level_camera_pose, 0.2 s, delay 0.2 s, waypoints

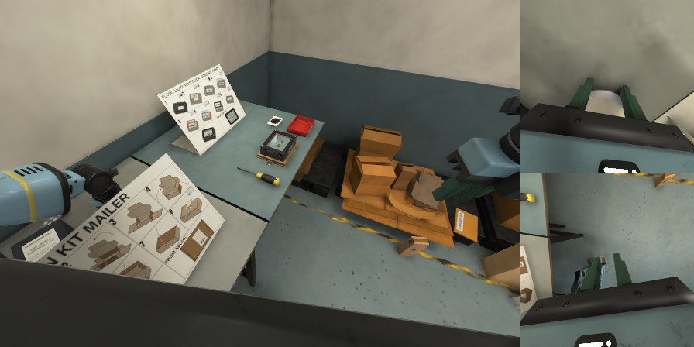R 346 282 211, 1 98 18, 99 1 -13, 24. L -466 603 375, -2 99 11, 100 1 6, 51. Base. Head 8 47. Camera 1419, 0 73 68, 100 0 0
R586570303501598518599501487024 L384651344498599511600501506051 B500500500 E500500

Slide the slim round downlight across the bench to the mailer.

R586570303502598518599500487024 L389651331496600504598505479038 B499500500
